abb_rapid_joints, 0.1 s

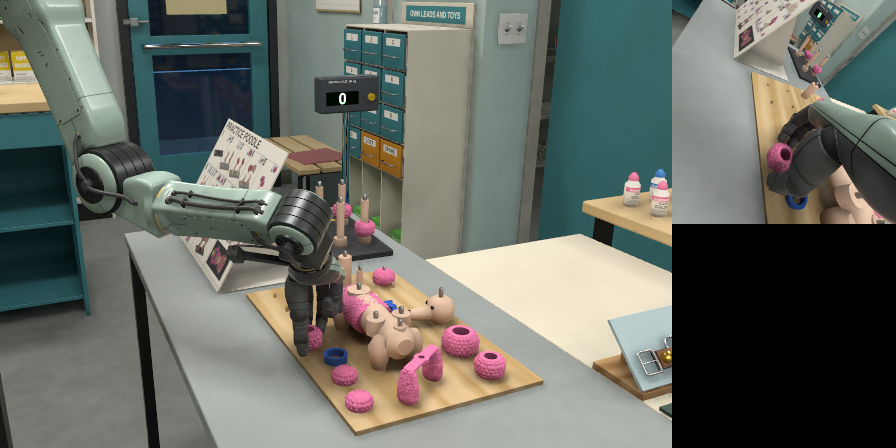R joints 47 18 76 36 -104 -103, 463 -252 812, 0 0 -100, 48 88 0, 55, tips 20 19 148, 31 94 150, 8 93 150, -13 48 79. Torso joints 718. Camera 206 -1209 1327, 29 90 -32, 95 -30 0
MoveAbsJ [47.2,17.8,75.9,35.9,-104.3,-102.8], vmax, fine, tool0;
g_MoveTo 55.0;
Set_thumb [20.0,19.3,148.4];
Set_index [31.2,93.7,150.2];
Set_middle [8.3,93.1,149.7];
Set_ring [-13.5,48.1,79.3];
Set_torso [717.7];

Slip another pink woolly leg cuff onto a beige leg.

MoveAbsJ [47.2,17.7,76.1,35.9,-104.2,-102.8], vmax, fine, tool0;
g_MoveTo 54.1;
Set_thumb [19.9,19.4,148.4];
Set_index [31.2,91.7,150.2];
Set_middle [8.3,92.7,149.7];
Set_ring [-13.5,48.3,79.1];
